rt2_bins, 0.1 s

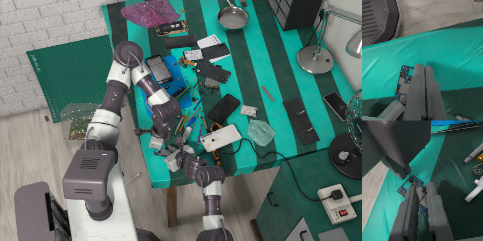R 323 327 26, -30 76 -57, 93 36 -1, 14. L 279 356 13, -19 9 -98, 45 89 -1, 0. Camera 146 -448 1557, 15 49 -86, 96 -28 1

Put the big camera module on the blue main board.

0 128 127 131 129 128 128 221 131 132 133 129 128 121 255
